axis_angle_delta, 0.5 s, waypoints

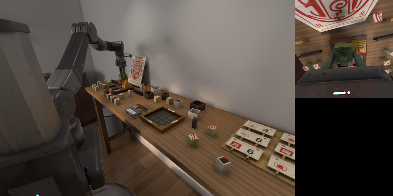R 660 -378 116, -1 0 -100, -99 -17 1, 58. Base. Camera -484 -179 396, 86 -31 -41, -36 -93 -6

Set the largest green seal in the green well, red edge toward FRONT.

position: 2.1 1.0 -2.7; rotation: 0.02 -0.18 0.98 2.4; gripper: 4.8
base: 0.0 0.0 0.0
